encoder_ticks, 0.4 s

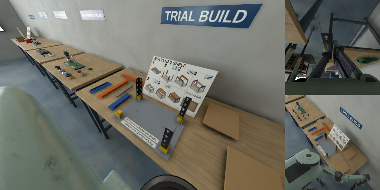R joints 76 112 -115 47 -76 111 -45, 497 -560 101, -48 -3 -87, 11 -99 -3, 2. Torso joints 616. Base. Head 37 40. Camera 223 51 505, 61 46 -65, 61 -79 0
2917,3324,742,2581,1183,3311,1538,2,616,0,0,2048,2474,2507

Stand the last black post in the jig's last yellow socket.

3013,3344,915,2830,1218,3333,1561,0,615,0,0,2048,2473,2507
